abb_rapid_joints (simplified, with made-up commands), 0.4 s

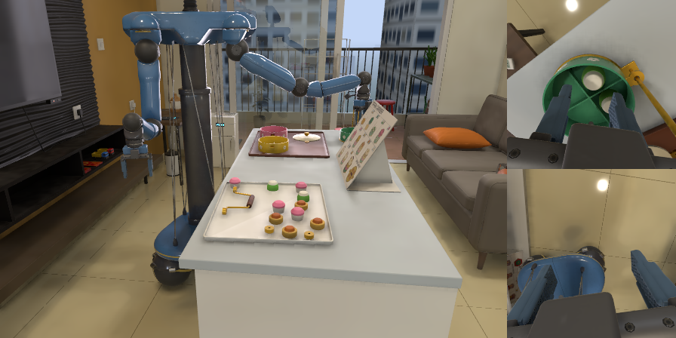R joints 9 4 111 0 -112 -9, 452 -271 807, 5 0 -100, 0 -100 0, 94. L joints 78 54 50 0 -101 -50, 217 843 924, 1 5 -100, 47 -88 -3, 48. Torso joints 627. Base. Camera 2015 -47 1361, -93 16 -34, 18 98 -1
T_ROB_R: MoveAbsJ [8.7,3.8,111.0,0.3,-111.9,-8.6], v10, fine, tool0;
T_ROB_R: g_MoveTo 94.0;
T_ROB_L: MoveAbsJ [77.8,53.8,50.2,0.1,-101.3,-50.0], v10, fine, tool0;
T_ROB_L: g_MoveTo 48.3;
Set_torso [626.8];
Set_base [0.0,0.0,0.0];

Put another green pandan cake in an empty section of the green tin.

T_ROB_R: MoveAbsJ [8.7,3.7,111.0,0.4,-111.9,-8.7], v10, fine, tool0;
T_ROB_L: MoveAbsJ [77.3,43.0,79.8,1.9,-112.4,-48.6], v300, fine, tool0;
Set_base [0.1,0.0,0.0];
